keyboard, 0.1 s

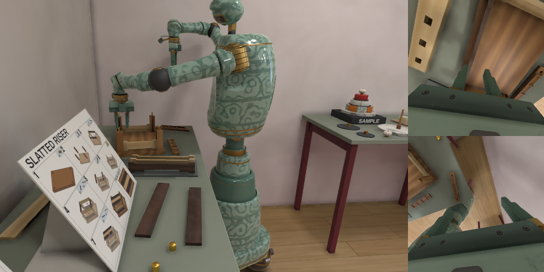R -179 114 1758, 0 100 1, 1 -1 100, 110. L -378 379 1291, -1 100 0, 93 1 38, 35. Base. Camera 485, 1 31 95, 100 -4 0

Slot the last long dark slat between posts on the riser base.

L> d15 r2 s13 q4
